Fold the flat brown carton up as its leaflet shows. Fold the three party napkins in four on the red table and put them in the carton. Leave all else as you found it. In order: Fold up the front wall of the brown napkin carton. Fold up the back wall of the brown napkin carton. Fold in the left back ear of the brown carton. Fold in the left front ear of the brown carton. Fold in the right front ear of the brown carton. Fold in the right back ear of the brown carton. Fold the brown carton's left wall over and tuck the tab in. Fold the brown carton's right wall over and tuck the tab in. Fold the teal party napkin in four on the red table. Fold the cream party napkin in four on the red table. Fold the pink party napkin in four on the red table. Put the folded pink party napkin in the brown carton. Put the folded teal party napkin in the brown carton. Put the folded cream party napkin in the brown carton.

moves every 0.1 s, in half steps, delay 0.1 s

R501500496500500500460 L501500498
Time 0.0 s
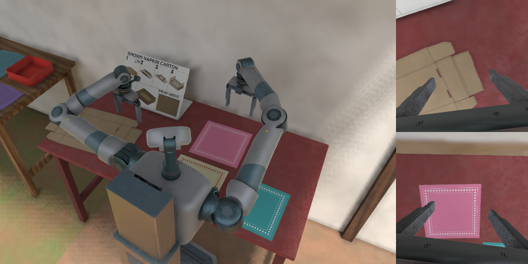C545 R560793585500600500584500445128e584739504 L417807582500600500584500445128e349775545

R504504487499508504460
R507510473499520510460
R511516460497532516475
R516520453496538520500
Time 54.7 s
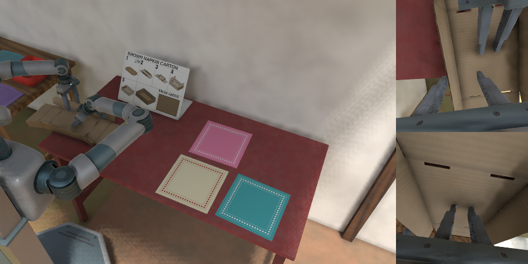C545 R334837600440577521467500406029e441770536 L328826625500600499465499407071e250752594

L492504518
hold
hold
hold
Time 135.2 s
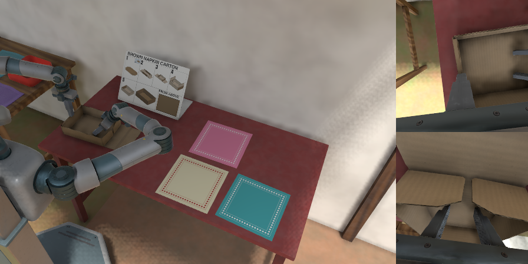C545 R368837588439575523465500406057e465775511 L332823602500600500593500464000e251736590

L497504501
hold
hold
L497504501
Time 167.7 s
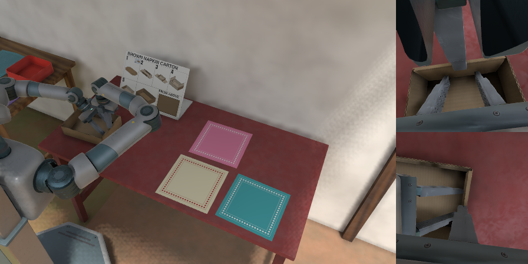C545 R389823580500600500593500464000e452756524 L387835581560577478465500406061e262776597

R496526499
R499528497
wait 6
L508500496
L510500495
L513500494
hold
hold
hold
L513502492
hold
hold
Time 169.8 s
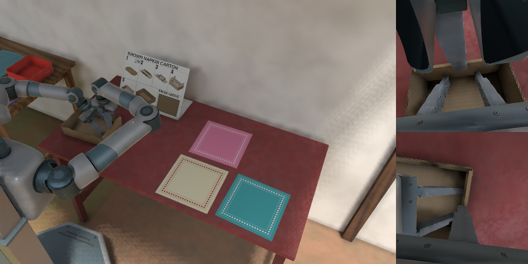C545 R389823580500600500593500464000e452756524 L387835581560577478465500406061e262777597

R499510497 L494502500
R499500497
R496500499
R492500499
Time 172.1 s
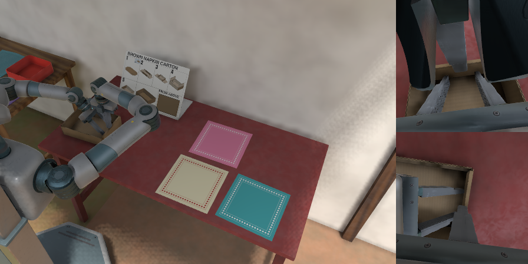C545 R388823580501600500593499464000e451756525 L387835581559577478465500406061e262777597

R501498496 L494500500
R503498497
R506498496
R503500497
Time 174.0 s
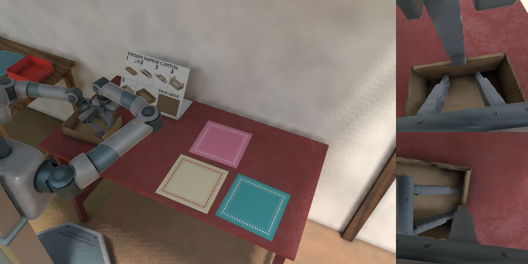C545 R390822579500600500593500464000e453756523 L387836581560577477464500407061e261778597

L503500497
L503502497
L505502497
L508502496
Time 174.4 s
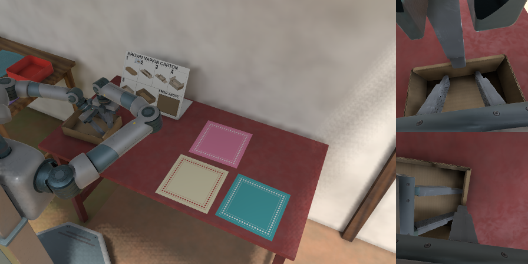C545 R390822580500600500593500464000e453756523 L387836581560577477464500407061e262777597

L512500496
L513500492
R496512499500498500500 L513500492
hold
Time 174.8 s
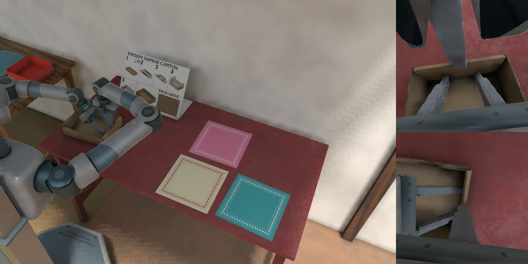C545 R391822580500600500593500464000e453756523 L388836581560577477464500407061e264776597

hold
hold
R494510500
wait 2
R494514500 L506500494
R494518500 L509500492
R494522500 L511500493
R494524500 L513500492
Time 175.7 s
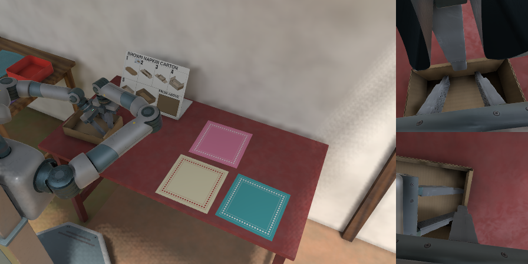C545 R391823579501600500594499465000e453757524 L389836580559577477464500407061e264776597

R494528500 L515500492
R494530500
R494532500
R494534500
R494536500
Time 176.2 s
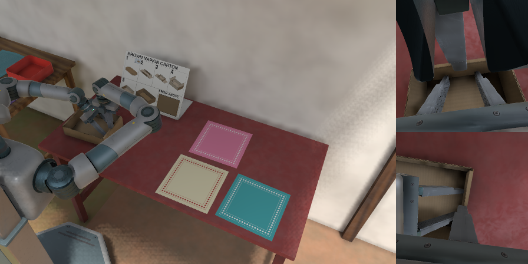C545 R391823579501600500594499465000e453757524 L389836580559578478464500407061e265776597

R494538500
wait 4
L513500492
hold
hold
R494534500 L508500494
R494530500 L503500497
R496522501 L499502497
R496514499 L496502499
R496504499
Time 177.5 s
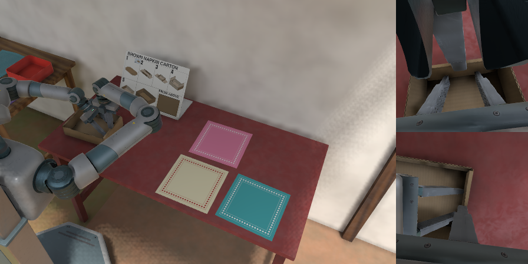C545 R391823579501600500594499465000e453757524 L389836580559577477464500407061e264777597

R499496497501500504510 L496500501
R499486497504500512507
R501480496509500524500
R501482496513500532500
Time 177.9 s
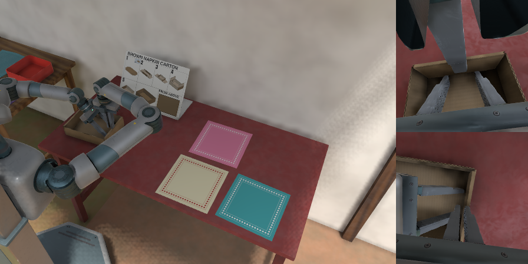C545 R391822579498600500594501465008e454757523 L389836581560577477464500407061e263777597

R503488497513500536508
R505496497513500536500
R505498497515502537509e555538430
R504500495515500539500
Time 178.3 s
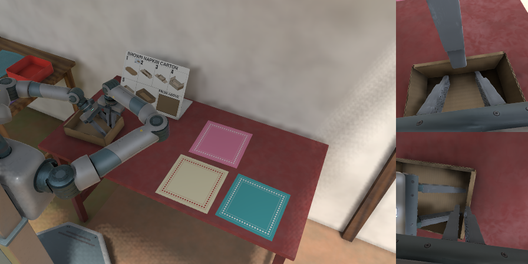C545 R392819579478597508591524466015e465763511 L388836581560577477464500407061e263777597

R504500495515500539500
R503500497513500538500
R505502497513500536500
R505504497513500536500
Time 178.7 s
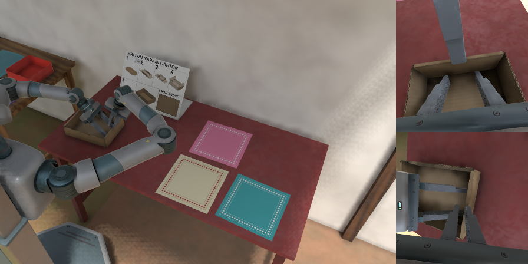C545 R393819579458589515583545468015e472771500 L388835580560577477464500407061e263777597

R506508496515500537500
R505510497515500539500
R503512497513500536500
R498514499510502527500
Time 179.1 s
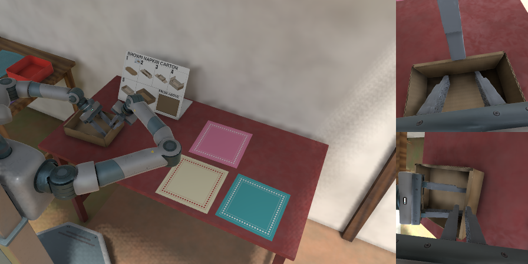C545 R394820578440577522572564473015e477780490 L388836580560577477464500407061e263777597

R493516502
R487516502
R487514502
R489510501
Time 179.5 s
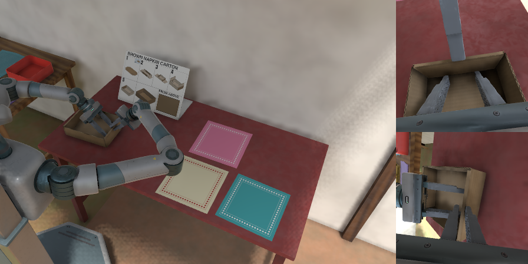C545 R393822579434571525566571475015e477784487 L388836580560577477464500407061e263777597

hold
hold
hold
R494504500 L499502497
R493504502 L501502496
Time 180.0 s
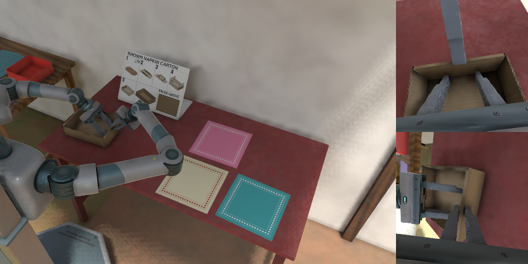C545 R392823579434570525566571475015e477785488 L388836581560577477464500407061e263777597

R491504501 L504502495
R491504501 L506500496
R489504503 L510500495
L513500494
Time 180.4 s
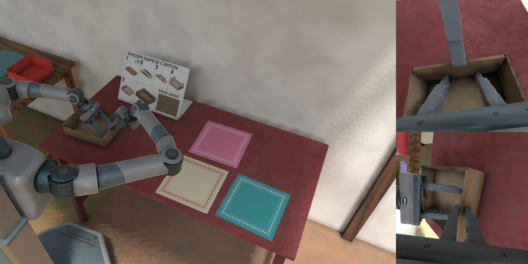C545 R392824579434571525566571475016e477785488 L389836580560577477464500407061e263777597

hold
L511500493
R487502502
hold
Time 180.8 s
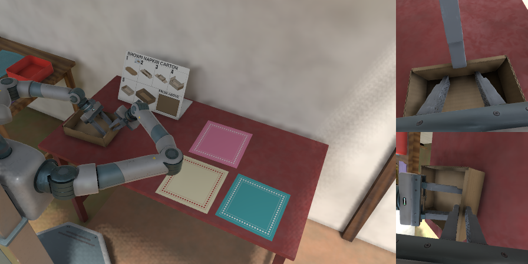C545 R392824579435571525567570474016e477784489 L389836580559577477464500407061e264777597

hold
R485506501
R485510501
R485512501e499498504
R485516501e499502504 Le507492498
R484518503
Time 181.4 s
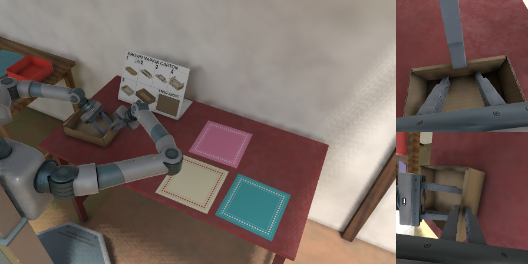C545 R392824579435571525567570474016e477784488 L389836580559577477464500407061e265777597

R482520503
R482516503
R482518503
R482520503
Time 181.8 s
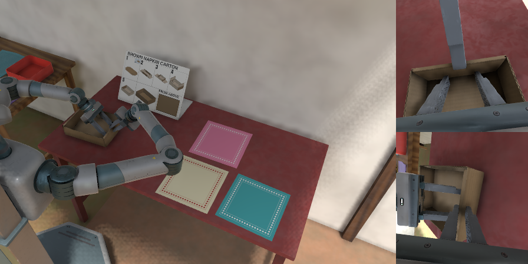C545 R392825579434571525566570475017e477784488 L389836580559577477464500407061e265776597

hold
R482520503
hold
hold
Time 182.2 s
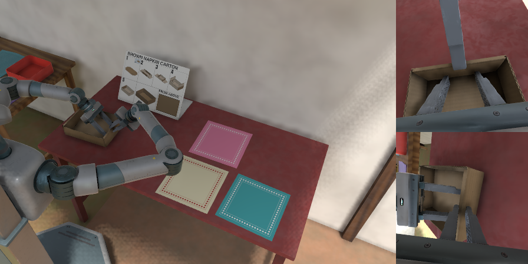C545 R392825579434571525566570475017e477784488 L389836580559577477464500407061e265776597

hold
R482520503
R482522503
R482526503
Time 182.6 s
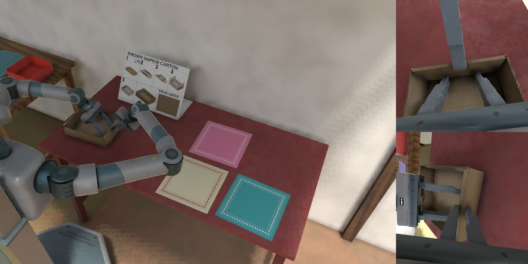C545 R392825579434571525566571475017e477785488 L389836580559577477464500407061e265776597

R482528503
R485530501
R485532501498498499497
R485534501
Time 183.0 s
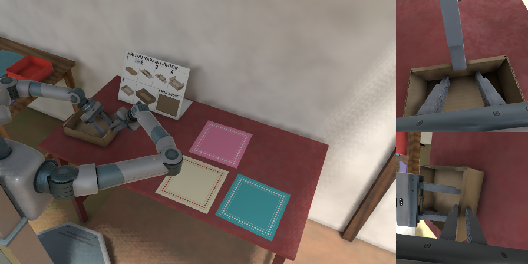C545 R392825579434570526566571475018e477785488 L389836580559577477464500407061e265776597

R485536501
R485536501498500499500
hold
R485536501
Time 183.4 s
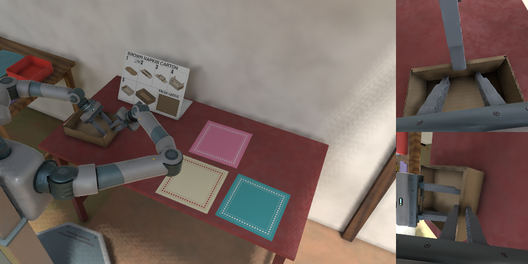C545 R392826579433570526566571476018e477785488 L389836580559577477464500407061e265776597

hold
hold
hold
R487536500 L506500496
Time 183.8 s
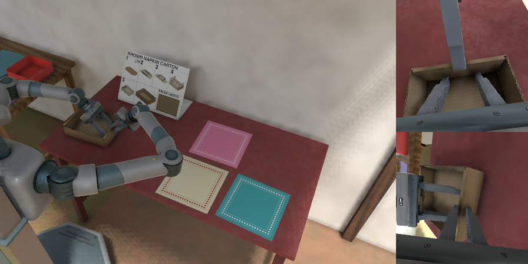C545 R392826579433570526565572476018e477786488 L389836580559577477464500407061e265776597

R489536501 L503500497
R492536499 L501500498
R494536498 L498502499
L496502501
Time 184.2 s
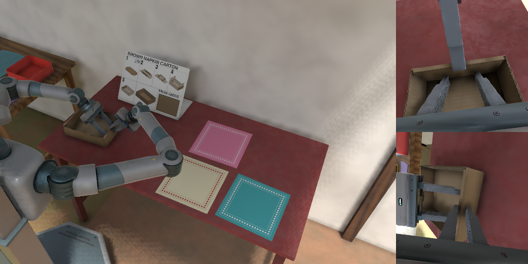C545 R392826579433569526565572476019e477786488 L389835580560577477464500407061e264776597

R497536497497500497505
hold
hold
L497502501
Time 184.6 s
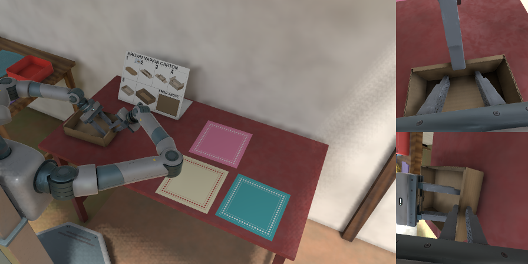C545 R392826579432569526565572476019e477786487 L389835580560577477464500407061e264777597

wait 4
L499504504
hold
hold
hold
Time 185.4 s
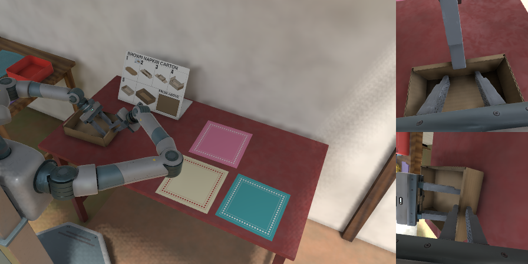C545 R392826579432569526565572476019e477786487 L389836580560577477464500407061e264777597

hold
R495526496 L497502501
R495518496
R497510497 L495502503
R497502497 L493500502
L489492503
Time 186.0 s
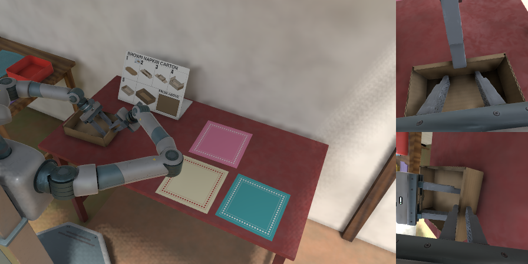C545 R392826579434570526566571475018e477785488 L388836581560577477464500407061e263777597

R494502498498498499510 L484482503
R494502498 L477466505
R497500497 L470454509500498500497
R503494497 L468446513500496506497
